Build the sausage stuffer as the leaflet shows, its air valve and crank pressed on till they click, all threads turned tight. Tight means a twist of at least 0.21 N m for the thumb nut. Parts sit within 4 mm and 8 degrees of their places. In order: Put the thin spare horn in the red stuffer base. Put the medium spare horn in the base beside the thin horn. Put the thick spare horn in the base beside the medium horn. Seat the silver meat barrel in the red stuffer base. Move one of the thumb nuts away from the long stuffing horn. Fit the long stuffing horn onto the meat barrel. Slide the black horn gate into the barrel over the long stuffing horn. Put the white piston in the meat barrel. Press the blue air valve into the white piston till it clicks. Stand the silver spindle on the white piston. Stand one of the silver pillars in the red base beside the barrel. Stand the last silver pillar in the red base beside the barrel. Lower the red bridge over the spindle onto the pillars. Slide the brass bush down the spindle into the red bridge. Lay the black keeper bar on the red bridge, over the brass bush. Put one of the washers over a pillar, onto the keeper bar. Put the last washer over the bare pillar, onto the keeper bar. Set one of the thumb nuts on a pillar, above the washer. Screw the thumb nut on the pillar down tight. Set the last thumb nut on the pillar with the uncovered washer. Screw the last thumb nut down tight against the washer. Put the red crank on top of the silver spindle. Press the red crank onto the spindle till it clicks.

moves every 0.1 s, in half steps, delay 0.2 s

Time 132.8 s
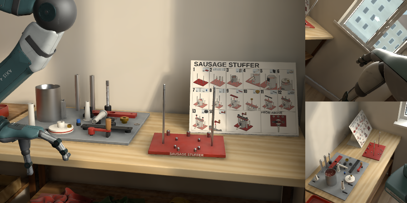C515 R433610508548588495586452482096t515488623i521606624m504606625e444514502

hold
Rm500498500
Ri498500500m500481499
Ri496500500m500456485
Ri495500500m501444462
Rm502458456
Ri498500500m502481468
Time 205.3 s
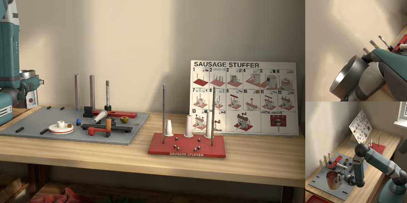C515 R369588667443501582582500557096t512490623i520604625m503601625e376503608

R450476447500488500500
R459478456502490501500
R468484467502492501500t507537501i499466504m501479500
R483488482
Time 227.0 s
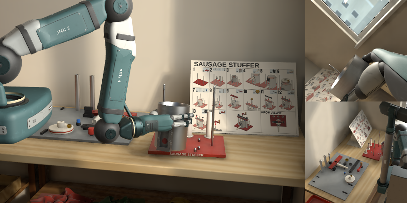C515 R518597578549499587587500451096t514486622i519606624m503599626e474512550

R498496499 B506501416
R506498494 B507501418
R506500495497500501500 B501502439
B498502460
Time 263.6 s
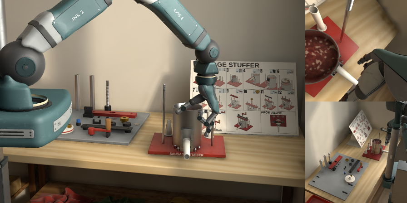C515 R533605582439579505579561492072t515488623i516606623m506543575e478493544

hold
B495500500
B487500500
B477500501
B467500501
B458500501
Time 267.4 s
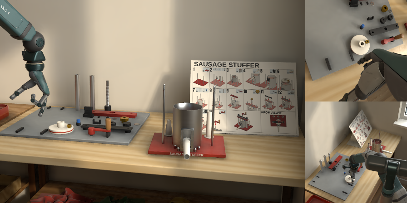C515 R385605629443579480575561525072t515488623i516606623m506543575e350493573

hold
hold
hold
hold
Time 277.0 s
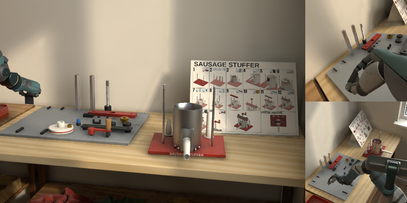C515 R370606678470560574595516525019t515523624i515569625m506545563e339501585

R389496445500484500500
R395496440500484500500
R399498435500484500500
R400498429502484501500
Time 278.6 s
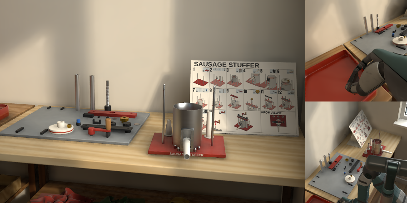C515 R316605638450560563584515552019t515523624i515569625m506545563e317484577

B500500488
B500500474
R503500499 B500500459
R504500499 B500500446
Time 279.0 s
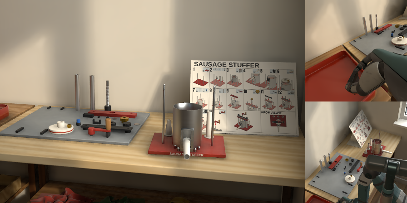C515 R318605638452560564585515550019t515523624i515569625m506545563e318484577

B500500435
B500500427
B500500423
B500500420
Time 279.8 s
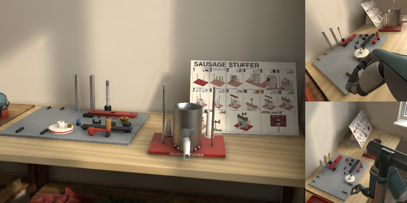C515 R363605620479560578598515515019t515523624i515570625m506545563e339484565

B500500450
R499500502 B500500463
B500500478
B501500491
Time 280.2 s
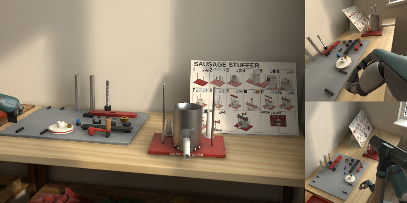C515 R379605607492560580599515499019t515523624i515570625m506545563e347484557

R498500499 B505500499
B511500500
B519500500
R502500501 B527500499
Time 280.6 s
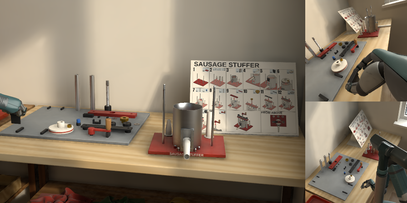C515 R383605605494560580599515496019t515523624i515569625m506545563e349484554

B535500498
Rt500517496i503481495m500501499 B541500496
B547500496
B553500496
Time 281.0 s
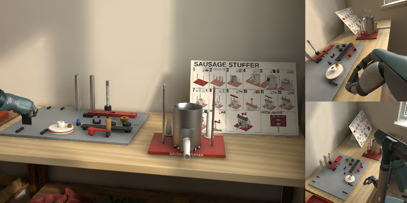C515 R392605603495560580599515496019t515523624i515569625m506545563e359484552

B559500495
B564500494
B568500494
B571500494
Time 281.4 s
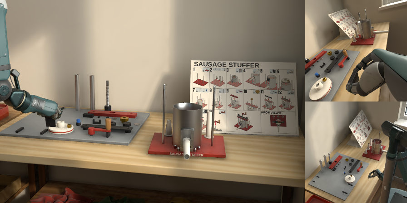C515 R417605597496560580599515494019t514523624i516569625m506546562e380484547

B573499494
B575499494
B577500495
Rt502517496 B578500496
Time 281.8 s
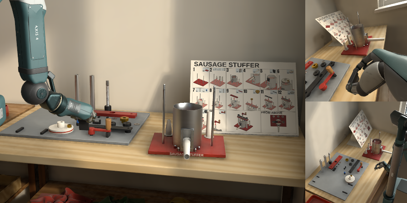C515 R448605589497560580599515493019t514523624i516569625m506546562e409484540

B577500494
B576499493
B573499494
B570500495
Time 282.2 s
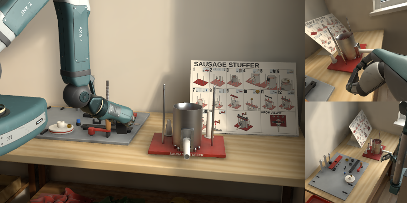C515 R479605580498560580599515491019t514523624i516569625m506546562e440484532

B567500497
B563500495
B559500495
Rt503517496 B553500496
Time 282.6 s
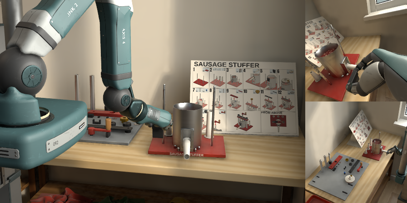C515 R505605573499560580598515490019t514523624i516569625m506546562e469484524

B546500496
B540500496
B533500497
B526500498
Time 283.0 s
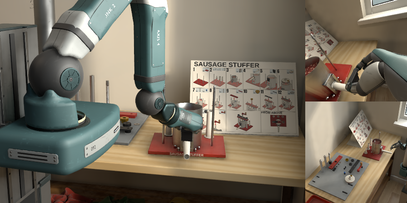C515 R529605565500560580598515489019t515523624i516569625m506546562e491484518

B518500499
B511500499
hold
hold
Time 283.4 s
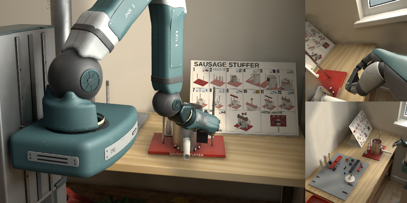C515 R539605562501560580598515488019t516523624i516569625m506546562e502484514

hold
R496490520500496500500 B500500500
R491480541500492500500
R484470564503486499500
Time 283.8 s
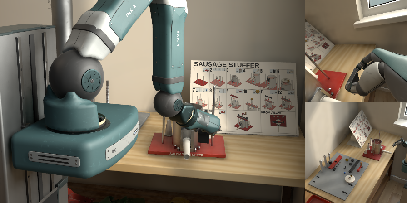C515 R540605562501560580598515488019t516523624i516569625m506546562e503484514

R478464579503484499500
R473460586503482499500
R471462585503482499500
R467482580503484499500
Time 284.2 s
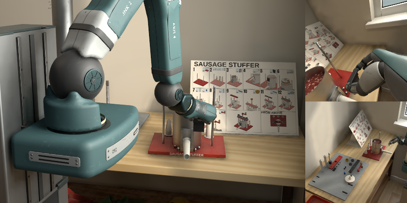C515 R536598576493559581599514498019t516523624i516569625m506546562e497481515

R467504572503486499500
R478528545503490499500
R490538518503496499500
R497528501
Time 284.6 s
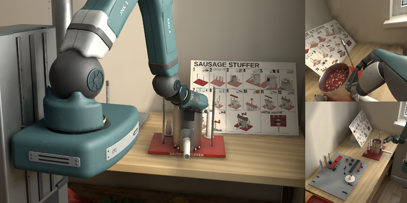C515 R530596591485558580599513509019t516523624i516569625m506546562e492481519

hold
hold
hold
R500500500
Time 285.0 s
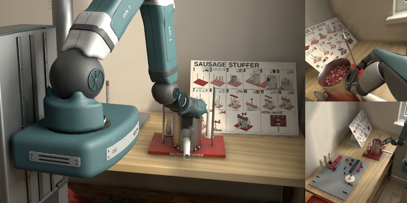C515 R530601592485557581599513510019t516523624i516569625m506546562e494486523

hold
hold
R501500498
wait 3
R500504500496498501500
R501508503491498501500
hold
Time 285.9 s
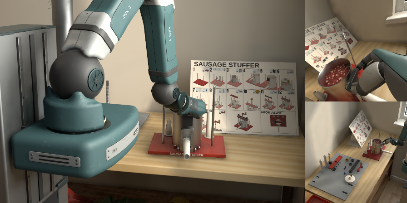C515 R530601592485557581599513509019t516523624i516569625m506546562e494486523

hold
R499500497498500499500
hold
hold
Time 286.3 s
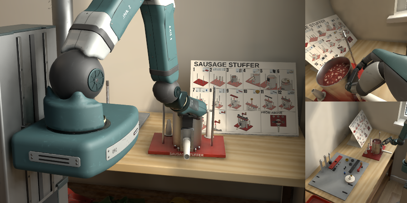C515 R530602592484560578599514510019t516523624i516569625m506546562e494486523

R500508500500500500500
R499516502
R499518502
R500514500
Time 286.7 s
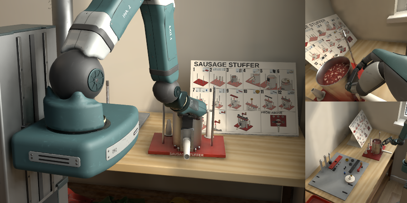C515 R530602592484561578599514510019t516523624i516569625m506546562e494486523

R501508498
hold
hold
hold
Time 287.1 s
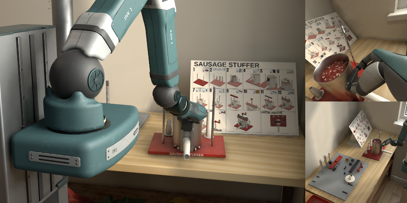C515 R530606592484561578599514510019t516523624i516569625m506546562e496488525

R500512500
R500526500
R500528500
R500522500
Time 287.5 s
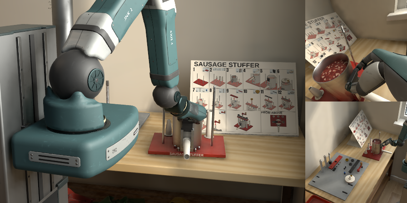C515 R530606592484561578599514510019t516523624i516569625m506546562e496489526

hold
hold
hold
Rt500513497i502486496
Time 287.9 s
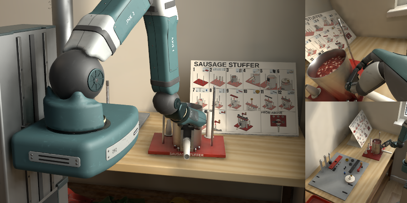C515 R530611592484561578599514510019t517523624i516569625m506546562e498492528

Rt500504499i501495499
Rt500499500i500501500
Rt500497500i500503500
Rt500495500i500505500
Rt499492500i500509500m500499505
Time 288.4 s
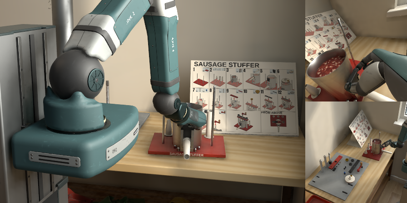C515 R530611592484561578599514510021t517521624i516570625m506546562e498492528

Rt499495500m500499506
Rm500500506
Rt499500500i499501500m500500506
Rm500499505
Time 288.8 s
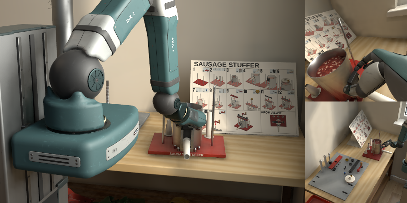C515 R530611592484561578599514510031t516515624i516578625m506544566e498492528

R500500500m500499504
Rm500499503
hold
hold
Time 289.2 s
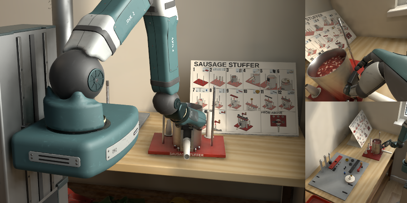C515 R530611592484561578599514510031t515515624i515579625m506544573e498492528

R500476500
R500450500
R498418499t500507499i501493499m500500499
R498400499t499504500i500496500m500501500
R496388505497496497500t500510499i501491499m500500499
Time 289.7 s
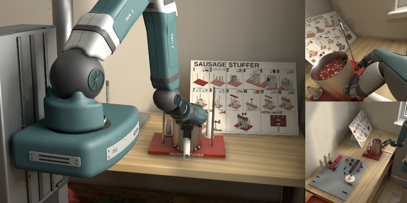C515 R530608592484561578599514510031t515515624i515579625m506543574e496489526

R493386510494492494500t500499500i500501500m500500501
R486396519486484490500t500498500
R480414525481478486500
R476442530480474483500
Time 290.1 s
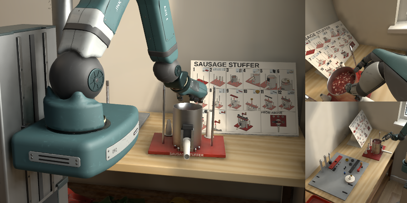C515 R530588593483562577599512512021t515521624i515572625m506544574e486474512

R473466532481472481500
R473484533481472481500
R473492533480472483500
R472498531480470483500
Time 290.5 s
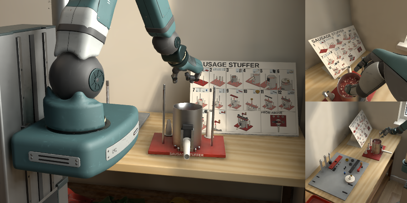C515 R525572598479574564596504528026t515518624i515575625m506543575e479469504

R472498529481470481500
R470498528483470482500
R470498530483470482500
R470498530483470482500
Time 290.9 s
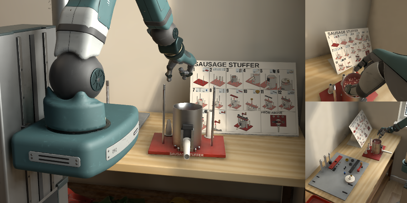C515 R520572604477585548588497547026t515518624i515575625m506543575e478469506

R470498528482470484500
R468496528484470485500
R466498527484468483500
R466500527484468483500
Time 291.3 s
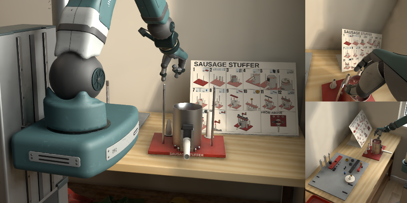C515 R515572608479592534577494563026t515518624i515575625m506543575e477470509

R466500527486468483500
R467502525486468483500
R465508525486468485500
R465524525486468485500
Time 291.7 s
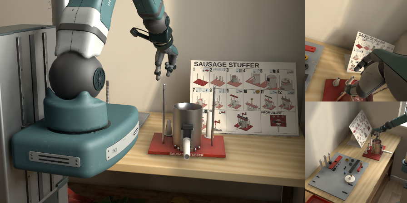C515 R508572614486598517558494581026t515518624i515575625m506543575e476472512

R465542525488468486500
R471572520490472486500
R474594515491478489500
R484610510494486494500
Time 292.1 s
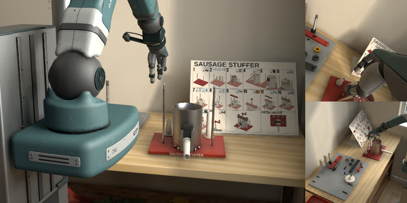C515 R502577618495600505538498592026t515518624i515575625m506543575e475475518

R490610505499494497500
R496592501
R499568497
R501536498
